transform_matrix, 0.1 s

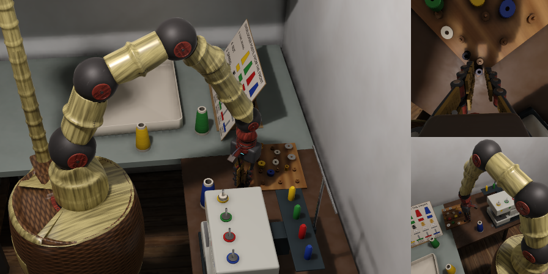R 566 -43 47, -1 0 -100, 49 -87 -1, 20. Base. Camera -168 -1185 1521, 33 65 -69, 89 -46 0
matrix: 0.872 0.490 -0.006 0.566 0.490 -0.872 0.002 -0.043 -0.004 -0.005 -1.000 0.047; gripper: 0.020
base: 0.000 0.000 0.000

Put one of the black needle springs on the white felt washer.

matrix: 0.872 0.490 -0.006 0.566 0.490 -0.872 0.002 -0.043 -0.004 -0.005 -1.000 0.039
